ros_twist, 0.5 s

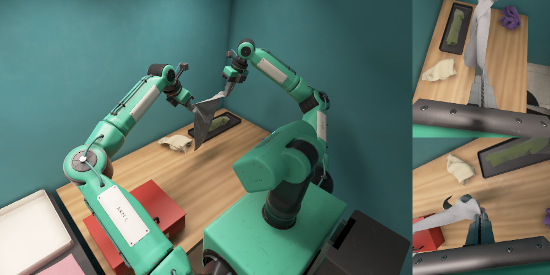R 574 -389 342, 21 20 -96, -9 -97 -23, 2. L 579 -171 347, 0 -58 -82, -100 0 0, 2. Base. Camera -63 374 841, 56 -56 -61, -69 -72 3

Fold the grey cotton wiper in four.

right_twist: {linear: {x: -0.001, y: 0.000, z: 0.002}, angular: {x: 0.39, y: 0.39, z: -1.82}}
right_gripper: {position: 0.004}
left_twist: {linear: {x: 0.000, y: 0.000, z: 0.000}, angular: {x: 0.00, y: 0.00, z: 0.00}}
left_gripper: {position: 0.002}
cmd_vel: {linear: {x: 0.000, y: 0.000}, angular: {z: 0.000}}
